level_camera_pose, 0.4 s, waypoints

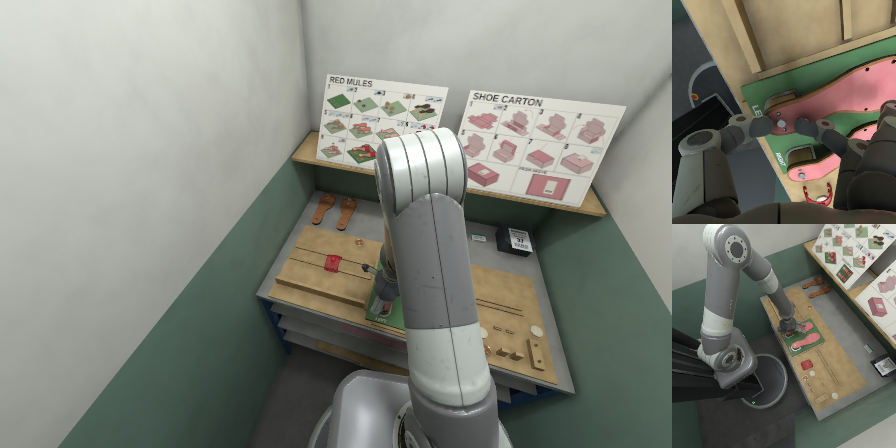R 171 840 406, 0 100 0, 61 0 79, 25, tips 0 -26 157, 30 123 159, 0 23 160, -30 122 159. Base. Camera 1710, 0 73 68, 100 0 0
R543710352500600500561500579025t500500500i500500500m500500500r500500500 B500500500

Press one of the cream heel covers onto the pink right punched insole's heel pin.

R543708352500600500561500579026t500500501i500501499r500501498 B500500499
